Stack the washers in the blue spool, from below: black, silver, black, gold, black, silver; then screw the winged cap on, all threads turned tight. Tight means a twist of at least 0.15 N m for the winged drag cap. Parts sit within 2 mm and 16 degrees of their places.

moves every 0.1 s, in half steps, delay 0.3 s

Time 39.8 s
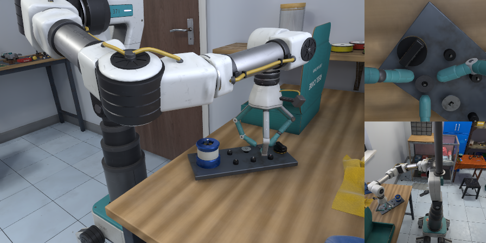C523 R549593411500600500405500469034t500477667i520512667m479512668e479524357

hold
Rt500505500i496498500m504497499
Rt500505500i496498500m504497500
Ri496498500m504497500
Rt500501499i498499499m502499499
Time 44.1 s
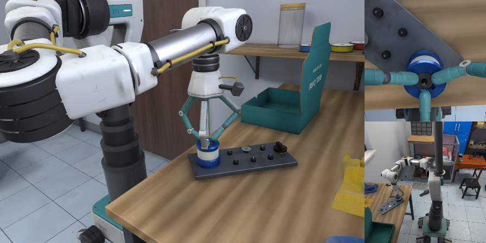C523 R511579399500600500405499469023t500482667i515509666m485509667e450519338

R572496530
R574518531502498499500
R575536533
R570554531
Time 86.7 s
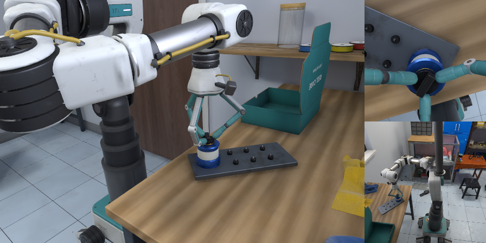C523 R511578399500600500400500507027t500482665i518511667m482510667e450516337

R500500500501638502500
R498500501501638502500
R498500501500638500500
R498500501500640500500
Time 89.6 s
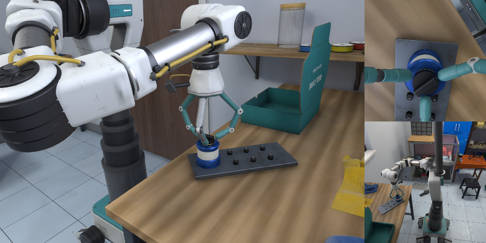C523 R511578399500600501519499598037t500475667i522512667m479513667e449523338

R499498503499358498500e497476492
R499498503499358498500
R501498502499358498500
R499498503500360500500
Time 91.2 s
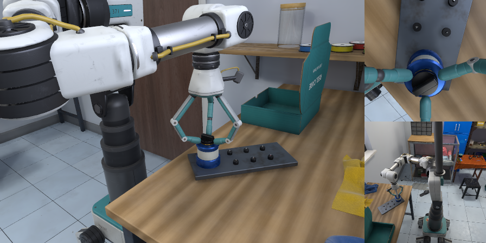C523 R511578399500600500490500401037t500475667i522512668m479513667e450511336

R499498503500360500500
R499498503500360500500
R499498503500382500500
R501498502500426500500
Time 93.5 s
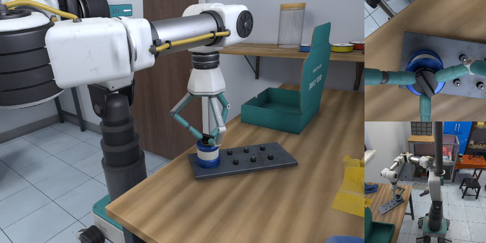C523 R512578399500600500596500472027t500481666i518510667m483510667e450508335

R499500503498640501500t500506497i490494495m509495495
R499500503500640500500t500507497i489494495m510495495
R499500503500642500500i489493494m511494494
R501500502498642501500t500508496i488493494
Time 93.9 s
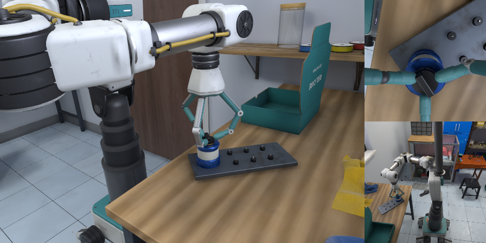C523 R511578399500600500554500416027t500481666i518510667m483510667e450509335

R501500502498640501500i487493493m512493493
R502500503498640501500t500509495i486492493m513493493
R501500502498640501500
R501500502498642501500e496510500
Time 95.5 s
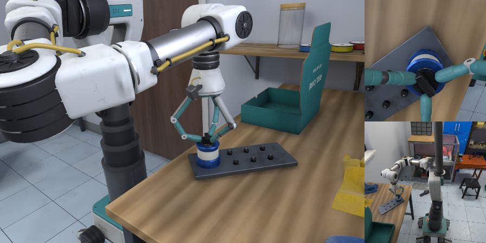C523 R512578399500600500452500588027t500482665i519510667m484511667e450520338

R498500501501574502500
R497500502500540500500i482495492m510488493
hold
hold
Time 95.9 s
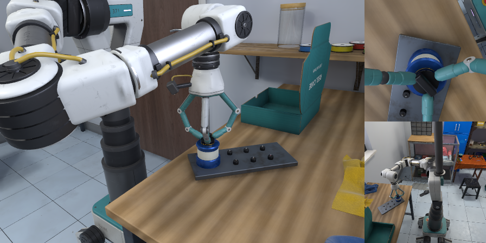C523 R512578399500600500523500597027t500482665i520509667m485513667e449523338

Ri481496492m509487493
hold
Rt500505498i490498496m505493497
Rt500499500i500499500m501500500
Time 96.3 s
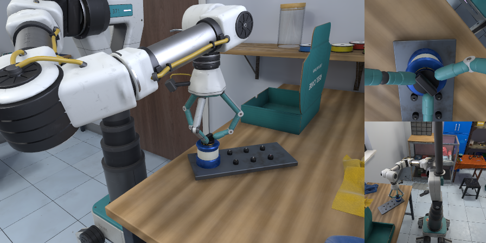C523 R512578399500600501539499592027t500482665i520509667m485513667e449524339

Ri501500500m499501500
R495498503t500498500i501501500m498501500
Rt500498500i501501500m497501500
R496496505t500498500i502501500m497501500
R500492504t500493501i505504500m492503500
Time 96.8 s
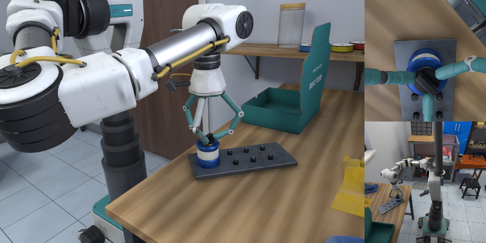C523 R512578399500600501540499592029t500481665i522509667m485513667e449524339

R502484503t500491501i503504500m492502500
R499470503t500494501m494500500e503476493
R499454503499500498500t500499501e504452488
R495438503496496493500i500501500e498440482
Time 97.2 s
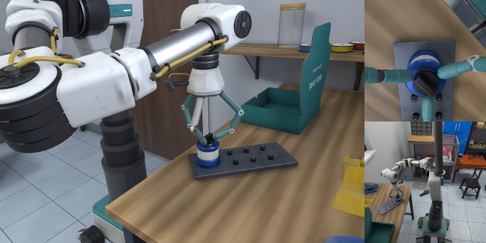C523 R511578399500600501540499592041t500474666i525512667m479516667e449524338

R489426505495490484500e486442483
R481420507492486477500
R477418508490482469500
R475422509487480465500
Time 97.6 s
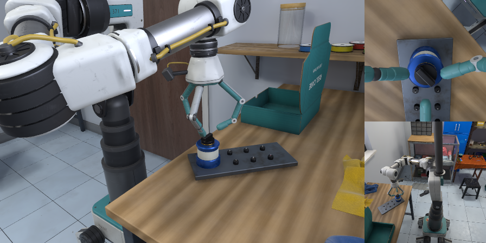C523 R511570399503600499539500592046t500471667i525514667m475515667e450517337

R473430510485478465500
R478444510485480469500
R482462509489486476500
R490480506493490485500
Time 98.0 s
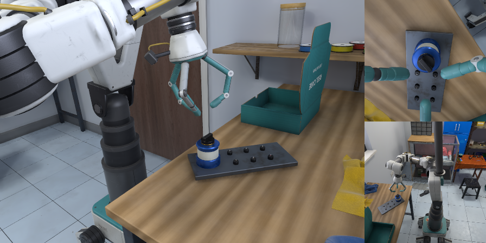C523 R509557400520598494529499596046t500471667i525514667m475515667e446509334

R495490503
hold
hold
hold
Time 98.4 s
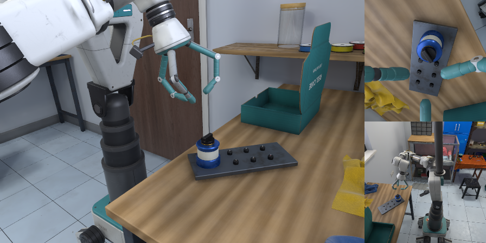C523 R507551400534594491521502598046t500471667i525514667m475515667e442505332

hold
hold
hold
hold
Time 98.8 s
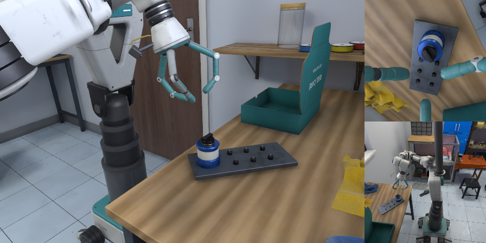C523 R507551400534593491521502598046t500471667i525514667m475515667e441505332

hold
hold
hold
hold
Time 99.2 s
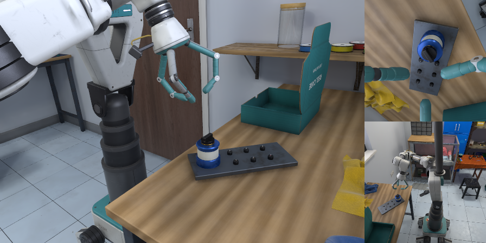C523 R507551400534594491521502598046t500471667i525514667m475515667e441505332

done
